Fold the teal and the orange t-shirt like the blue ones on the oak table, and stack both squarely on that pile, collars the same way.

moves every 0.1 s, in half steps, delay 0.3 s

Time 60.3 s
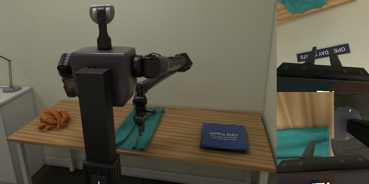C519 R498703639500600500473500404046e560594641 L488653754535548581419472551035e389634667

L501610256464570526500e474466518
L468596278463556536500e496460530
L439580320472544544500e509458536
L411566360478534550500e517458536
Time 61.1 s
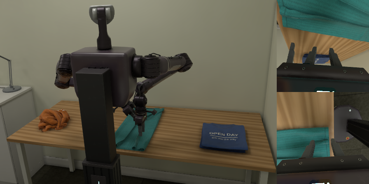C519 R498703639500600500473500404046e560594641 L490695668555583506504490599035e377620673

L393512482504512540500e515470521
L407506492505510535500e514474516
L426500499505506526500e511478511
L446498502505504520500e508484510
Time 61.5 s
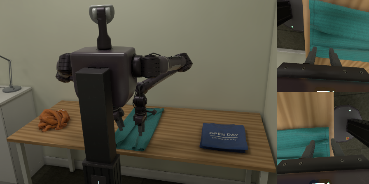C519 R497703639500600500473500404046e560594641 L463702654523597497521498598035e379612678

L467498501503504511500e507492504
L487498501503502505500
L496498499501500502500
hold
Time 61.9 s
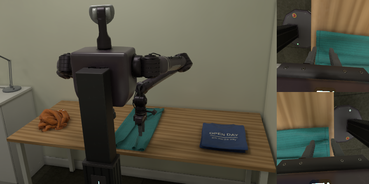C519 R497703639500600500473500404046e560594641 L446703653502600499526500597035e380607680

hold
hold
hold
L500500500
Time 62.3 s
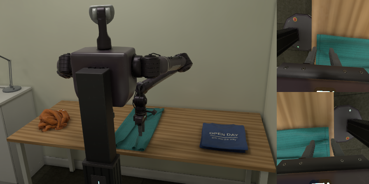C519 R497703639500600500473500404046e560594641 L444703653500600500527500596035e381607681

hold
hold
R499500498 L501502498
R499506498 L501506498
R501514498500498500497 L501512498
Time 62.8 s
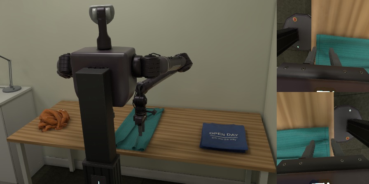C519 R497703639500600500473500404046e560594641 L444703654500600500527500596035e381607681

R500522500e502524492 L501522498
R498528499e508536486 L499528498500500500503
R500532500 L501532498
R500534500 L501536498500500500504
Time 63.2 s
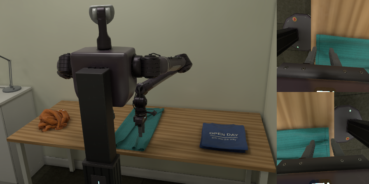C519 R497706639500600500474500404046e560595641 L444705654500600500527500596035e381608680

R498536499 L501536498
R498538499 L501536498
R498536499e496530491 L499536498
R498536499e500536484 L501538498
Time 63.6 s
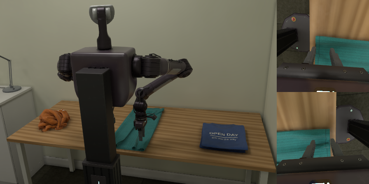C519 R497713639500600500474499404043e560601639 L444713653500600500527500596039e382612679

R501536498e497532487 L501538498
R501536498 L501536498502500501503
R499534498 L501532498
R501530498 L500528500
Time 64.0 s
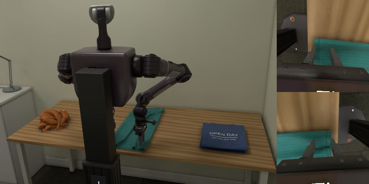C519 R497722639500600500474500404043e559608637 L445722653500600500527500596039e383615678

R500522500502500501497 L499522498
R499516498500500500496e498516491 L499516498
R501508498500500500509
hold
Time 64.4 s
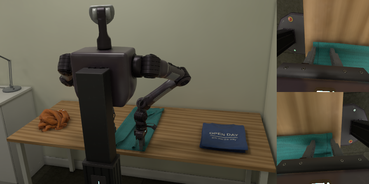C519 R497729639500600500474500404043e557613636 L445729653500600500527500596041e385619676

hold
hold
L499506498
hold
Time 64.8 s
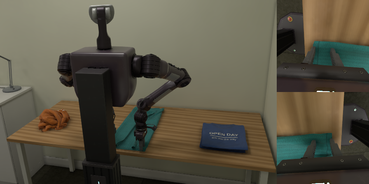C519 R497730639499600500474500403040e558615635 L445730653500600500527500596042e385620676

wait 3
R501506498501502498492 L500506500500500500491
R502506501501502498490 L499506502500500500490
R501506502500500500490 L501506504500500500490
R503506505
R503506505500500500490 L500504506502498501490
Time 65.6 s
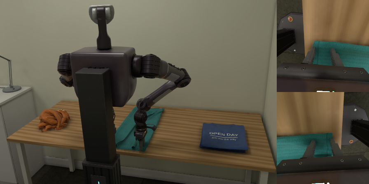C519 R497730639500600500473500404042e558615635 L445730654500600500527500596042e385620676

R503506505500500500490 L500504506502500501490
R503506505500500500490 L500506506501500498490
R504506507 L500506506501500498490
R504506507 L500504508502500501500
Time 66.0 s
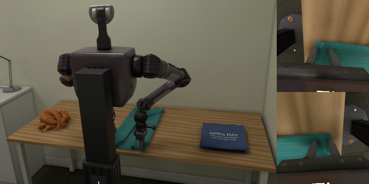C519 R497730640500600500474500404033e558615635 L445730654500600500527500596033e385619676

R503506505501502498490 L500506506501500502490e509498505
R503506505501502498490 L500506506502498501490e509498505
R503506503500500500493 L500506506500498500493
R503506505500500500493 L500506506500500500493
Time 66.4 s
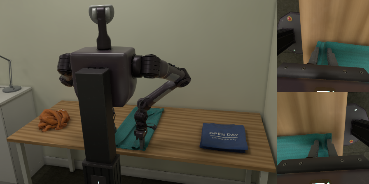C519 R497730641500600500474500404017e558614635 L445730655500600500527500596017e385619676

R503506505 L500506506
hold
hold
hold
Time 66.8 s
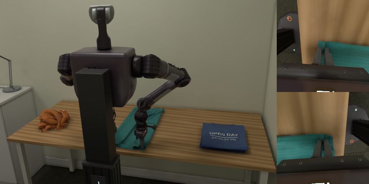C519 R498730642500600500473500404007e557614636 L446730656500600499527501596008e386618677

R504506501
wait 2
R502498499 L498498501
R502488499 L498488499
R501476496 L499474496
R498462491 L498462493
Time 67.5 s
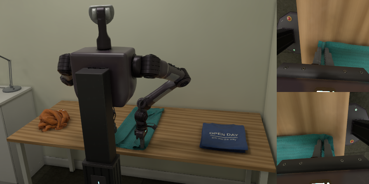C519 R498730642500600500473500404006e557614636 L446730657500600499527501596008e386618677

R497454489502500501495 L496456491
R497452489e510474503 L496452491
R498452491 L498452491
R498454491 L498452493
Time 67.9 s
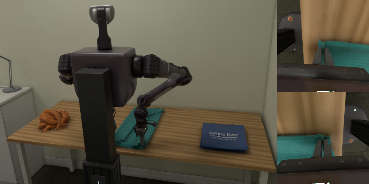C519 R498724642500600500473500404005e559612635 L445724656500600500527500596008e384616678

R498454491 L500452494
R498452493 L500452494
R497452495 L498452493
R500452494 L497452495e501474511
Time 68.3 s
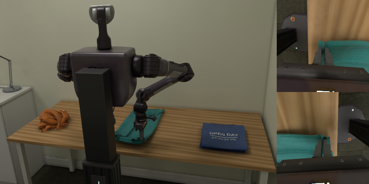C519 R497713640499600501473500404003e562607635 L445713655500600500527500596008e382612679

R500452494 L499452496
R499452496e502470507 L501452496
R497452495 L499452496e505466512
R497452495 L498452493e510456515
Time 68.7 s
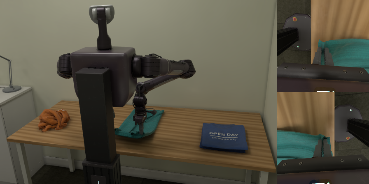C519 R497702639499600501473500404003e564602635 L444702654500600500527500596008e381607680

R499450496 L498452493e512448516
R501450496 L501452496e512444516
R501452498e500462508 L501452498e512442509
R500452500e497450512 L500452500e509440506
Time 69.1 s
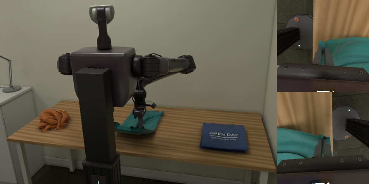C519 R497691639499600501473500404003e565596636 L444691653500600500527500596008e382600683

R499452502e495450505 L500450500e506438508
R499452502e497450503 L500450500e506440502
R500452500e496446501 L500452500e501450498
R500452500e499450498 L500452500e495448495
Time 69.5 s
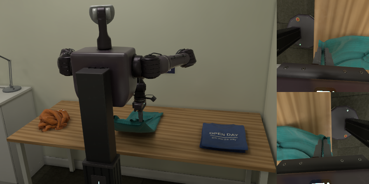C519 R497680639500600501473500404003e565587637 L444681654500600500527500596008e384587686

R500452500e500450494 L500452500e498446491
R500452500e498446491 L502452501e494454490
R500454500e499454489 L502456501e490464489
R500460500 L500460500e490464489
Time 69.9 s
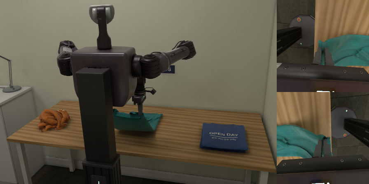C519 R497670639500600500473500404003e565575637 L444670654500600500527500596008e385575686

R500470500 L500470500e494466490
R500478500e498476493 L500478500e497470489
R501488498e497482495 L501488498
Re499492498 L499496498
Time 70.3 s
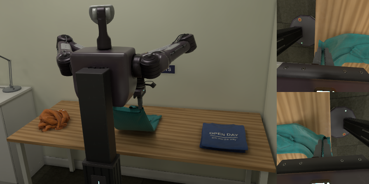C519 R497661640500600501473500404003e565565635 L445660655500600500527500596008e384565683

hold
hold
hold
hold
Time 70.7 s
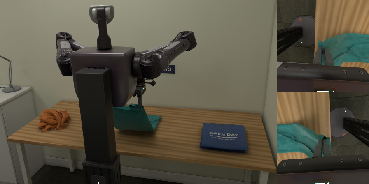C519 R497658640500600500473500404003e565562634 L445658655500600500527500596008e383561682

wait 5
B494500500
B481500499
B465500498
B454500497
B449500497
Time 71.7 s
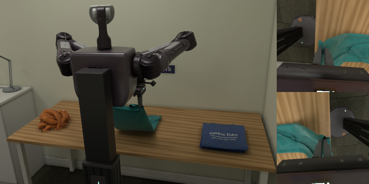C519 R497659639499600500473500404003e565562633 L445659654500600499527501596008e383561681

B451500497
B460500498
R503502513498500499500 B475500499
B491500500
